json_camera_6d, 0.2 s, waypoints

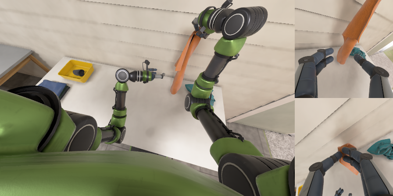R 256 -332 484, 16 -33 93, 77 63 9, 0, tips 0 -13 145, 12 3 146, -12 4 145. L 74 -162 637, 68 -31 66, 72 41 -55, 50, tips 0 34 146, 12 -33 147, -12 -33 147. Base. Camera 1645, 0 -48 -88
{"right": {"position": [0.256, -0.332, 0.484], "rotation": [0.613, -0.704, -0.358, 0.773, 0.629, 0.087], "gripper": 0.000, "thumb": [0.000, -0.013, 0.145], "index": [0.012, 0.003, 0.146], "middle": [-0.012, 0.004, 0.145]}, "left": {"position": [0.074, -0.162, 0.637], "rotation": [0.102, -0.859, -0.502, 0.724, 0.410, -0.554], "gripper": 0.050, "thumb": [0.000, 0.034, 0.146], "index": [0.012, -0.033, 0.147], "middle": [-0.012, -0.033, 0.147]}, "base": [0.000, 0.000, 0.000]}

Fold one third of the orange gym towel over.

{"right": {"position": [0.256, -0.332, 0.484], "rotation": [0.613, -0.704, -0.359, 0.773, 0.629, 0.088], "gripper": 0.000, "thumb": [0.000, 0.005, 0.137], "index": [0.012, -0.010, 0.140], "middle": [-0.012, -0.006, 0.141]}, "left": {"position": [0.108, -0.165, 0.627], "rotation": [0.183, -0.762, -0.622, 0.655, 0.566, -0.501], "gripper": 0.050, "thumb": [0.000, 0.034, 0.146], "index": [0.012, -0.033, 0.147], "middle": [-0.012, -0.033, 0.147]}, "base": [0.000, 0.000, 0.000]}
